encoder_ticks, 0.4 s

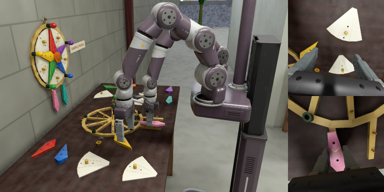R joints -42 44 22 93 1 21 -147, 357 83 42, 0 1 -100, 14 -99 -1, 37. L joints 32 21 25 105 0 29 -32, 363 381 146, 0 0 -100, 0 100 0, 94. Torso joints 774. Base. Camera 8 1145 642, 31 -87 -37, -94 -33 -2
1567,2548,2295,3107,2059,2287,377,37,2416,2287,2332,3242,2047,2379,1681,94,774,0,0,2048

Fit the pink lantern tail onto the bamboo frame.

1569,2574,2302,3091,2060,2268,374,33,2416,2287,2332,3242,2047,2379,1681,94,774,0,0,2048
